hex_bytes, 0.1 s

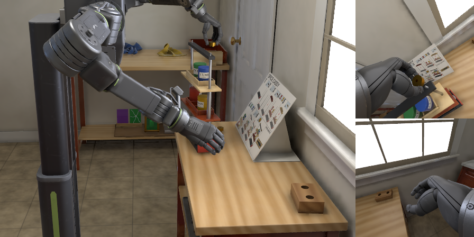R 104 494 1231, 41 71 58, 82 0 -58, 24, tips 13 21 104, 18 58 106, 3 58 105, -11 58 103, -23 60 91. L 137 338 1873, 0 100 0, -98 0 -22, 23, tips 13 -21 104, 18 -58 105, 3 -56 105, -10 -50 102, -23 -53 91. Base. Camera 796, 0 33 94, 100 -1 0

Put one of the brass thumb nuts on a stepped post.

801803803800800800B40800800800800800800800800800800800800800800800800800800800800800E65800800800800800800800800800800800800800800800800800800
